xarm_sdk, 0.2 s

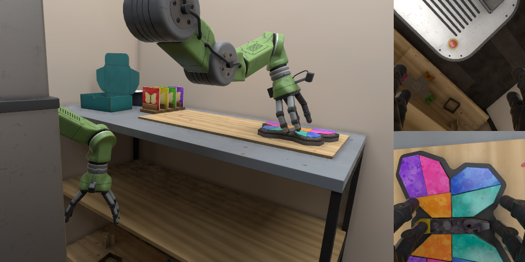R 561 -339 913, 6 -42 -90, -100 2 -7, 100, tips 18 -58 147, 18 58 147, -18 51 148, -18 -52 148. L 175 152 585, -14 0 -99, -70 71 10, 126, tips 18 74 147, 18 -74 147, -18 -74 147, -18 74 147. Base. Camera -280 -544 1058, 80 55 -22, 57 -82 5
right.set_servo_cartesian([560.9, -339.2, 912.8, -175.3, -24.9, -93.4])
right.set_gripper_position(674)
right.move_thumb(18.4, -57.9, 146.8)
right.move_index(18.4, 58.1, 146.7)
right.move_middle(-18.4, 51.5, 147.9)
right.move_ring(-18.4, -52.4, 147.9)
left.set_servo_cartesian([175.5, 151.7, 585.0, 174.3, -5.8, -134.7])
left.set_gripper_position(850)
left.move_thumb(18.4, 74.0, 146.6)
left.move_index(18.4, -74.0, 146.6)
left.move_middle(-18.4, -74.0, 146.6)
left.move_ring(-18.4, 74.0, 146.6)
base.move(0.0, 0.0, 0.0)

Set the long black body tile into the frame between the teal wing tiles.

right.set_servo_cartesian([560.3, -339.5, 911.4, -175.2, -25.0, -93.5])
right.set_gripper_position(681)
right.move_thumb(18.4, -58.7, 146.7)
right.move_index(18.4, 58.4, 146.7)
right.move_middle(-18.4, 57.7, 147.2)
right.move_ring(-18.4, -57.9, 146.9)
left.set_servo_cartesian([175.4, 151.8, 585.0, 174.3, -5.7, -134.7])
left.move_index(18.4, -74.1, 146.5)
left.move_middle(-18.4, -74.1, 146.5)
left.move_ring(-18.4, 74.1, 146.5)
base.move(0.0, -0.1, 0.0)
